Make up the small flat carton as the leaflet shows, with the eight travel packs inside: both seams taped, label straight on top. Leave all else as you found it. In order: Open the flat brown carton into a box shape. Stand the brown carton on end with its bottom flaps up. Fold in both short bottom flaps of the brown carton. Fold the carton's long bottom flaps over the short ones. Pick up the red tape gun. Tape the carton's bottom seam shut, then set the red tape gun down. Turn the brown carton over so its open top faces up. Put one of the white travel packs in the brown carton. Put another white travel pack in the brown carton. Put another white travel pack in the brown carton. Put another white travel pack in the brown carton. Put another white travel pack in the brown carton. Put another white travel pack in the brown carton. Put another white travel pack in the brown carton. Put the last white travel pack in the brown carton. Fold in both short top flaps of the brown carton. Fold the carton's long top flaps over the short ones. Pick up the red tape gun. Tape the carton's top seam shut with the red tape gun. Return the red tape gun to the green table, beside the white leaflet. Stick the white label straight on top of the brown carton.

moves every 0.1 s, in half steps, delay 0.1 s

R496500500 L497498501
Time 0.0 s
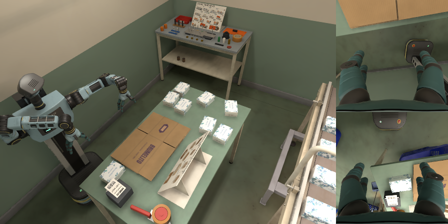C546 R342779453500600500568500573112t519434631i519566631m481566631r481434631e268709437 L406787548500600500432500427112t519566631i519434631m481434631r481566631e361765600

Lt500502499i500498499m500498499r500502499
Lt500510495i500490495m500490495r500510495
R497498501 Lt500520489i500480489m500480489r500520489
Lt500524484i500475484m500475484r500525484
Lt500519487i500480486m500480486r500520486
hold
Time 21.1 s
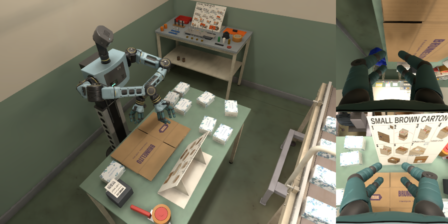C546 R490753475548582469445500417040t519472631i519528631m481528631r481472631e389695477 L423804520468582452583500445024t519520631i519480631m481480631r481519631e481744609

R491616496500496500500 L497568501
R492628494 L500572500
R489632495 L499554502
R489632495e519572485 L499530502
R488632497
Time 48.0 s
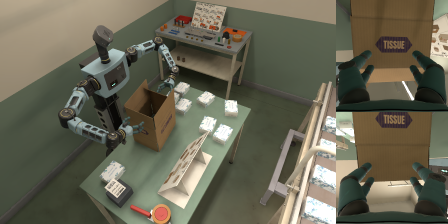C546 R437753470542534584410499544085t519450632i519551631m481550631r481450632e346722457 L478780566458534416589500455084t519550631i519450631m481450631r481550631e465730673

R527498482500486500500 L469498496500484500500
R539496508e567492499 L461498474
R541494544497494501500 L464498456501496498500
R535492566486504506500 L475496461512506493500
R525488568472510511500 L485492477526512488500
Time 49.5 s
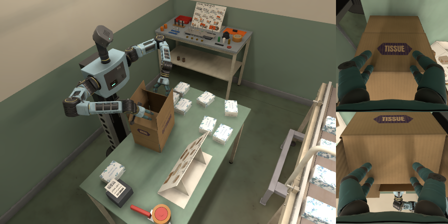C546 R450755491523586546411499545085t519450632i519551631m481550631r481449631e361702462 L473774561477586454589500455085t519550631i519450631m481449631r481551631e474720662

R503520526468494515500 L482424464532494485500
R500520522473496514500 L473430442527494486500
R499520520480496510500 L466444423520496490500m500499500
R498522517486496506500 L463454413514496494500
R497524516489496504500 L463466411509496495500
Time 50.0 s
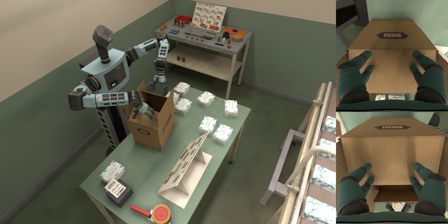C546 R450758495514594532409499542085t519450631i519551631m481550631r481450631e367697465 L469763552486594469591500458085t519550631i519450631m481449631r481550631e479711648

R497526516489496504500r500501501 L463480415508496497500m500501500e509460395
R495528515489496504500 L473502431509496495500
R495528515489494504500m500501500 L484524450509494495500
R494528517489494504500 L493538463509494495500m500501501
R496530518488494505500 L499544470509494495500
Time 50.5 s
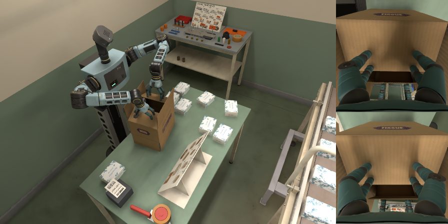C546 R450763497511596526408500540085t519450631i519551631m481550631r481449631e370695467 L464761538489596475592500461085t519550631i519450631m481449631r481551631e482704629

R498534523486494506500 L499544475512494495500
R498542523485494508500 L498546477515496492500
R500552522483496507500r500500499e540492522 L500554478515498492500
R500554518486500506500r500499500e539494521 L500556482514500494500i500501500
R499542511489500504500t500500501 L499542488t499500500
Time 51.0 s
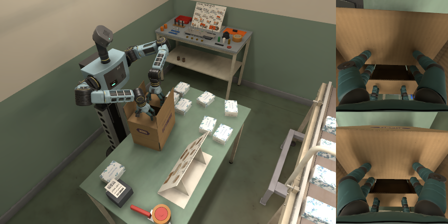C546 R450770501506598516407499536085t519449631i519551631m481551631r481451631e376694469 L464770533494598484593500464086t519551631i519449631m481450632r481550631e481704618

Rr500499500 L499524497505500498500m500500499
R497512505 L497510501
R496498503 L498498504t500506500i500494500m500493500r500506500
R497462496 L496458503500504500500t500520498i500482499m500481499r500518499
R498420490 L496414505500506500500t500535487i500469490m500471491r500529491
